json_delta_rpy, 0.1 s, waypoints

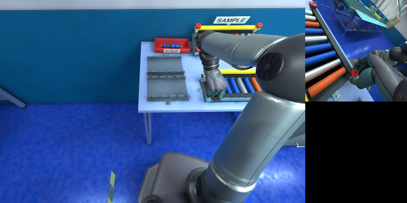R 448 45 56, 0 0 -100, -65 -76 0, 22, tips 19 28 125, 23 66 126, 6 65 125, -10 43 56, -22 42 51. Base. Camera 7 178 573, 50 18 -85, 34 -94 0

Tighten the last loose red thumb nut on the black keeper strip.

{"arm": {"position": {"x": -0.4, "y": -0.3, "z": 0.4}, "rotation": {"roll": 0.0, "pitch": -0.1, "yaw": -0.1}, "grip": 0.29, "thumb": {"thumb_x": 0.0, "thumb_y": -4.0, "thumb_z": 0.0}, "index": {"index_x": 0.0, "index_y": 4.0, "index_z": 0.0}, "middle": {"middle_x": 0.0, "middle_y": 4.0, "middle_z": 0.0}, "ring": {"ring_x": 0.2, "ring_y": -0.3, "ring_z": 0.0}, "little": {"little_x": 0.7, "little_y": -1.0, "little_z": 1.0}}, "base": {"forward": 0.2, "left": -0.1, "turn_left": 0.0}}
